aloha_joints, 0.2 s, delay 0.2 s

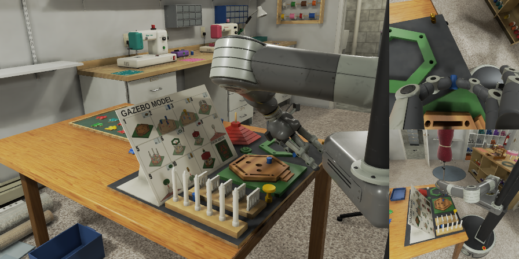R joints -87 78 -71 114 36 61 130, 495 116 53, 11 -54 -83, -90 -40 14, 8, tips 0 -18 158, 30 107 169, 0 14 160, -30 107 169. Torso joints 696. Base. Camera -574 468 527, 94 1 -33, -1 -100 -4
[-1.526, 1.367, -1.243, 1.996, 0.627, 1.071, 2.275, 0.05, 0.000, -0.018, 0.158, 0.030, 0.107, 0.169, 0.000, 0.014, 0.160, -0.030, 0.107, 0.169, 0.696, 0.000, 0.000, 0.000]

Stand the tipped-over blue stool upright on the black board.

[-1.326, 1.123, -1.161, 2.054, 0.724, 1.027, 1.970, 0.00, 0.000, -0.014, 0.156, 0.030, 0.097, 0.175, 0.000, 0.007, 0.157, -0.030, 0.097, 0.175, 0.696, 0.000, 0.000, 0.000]
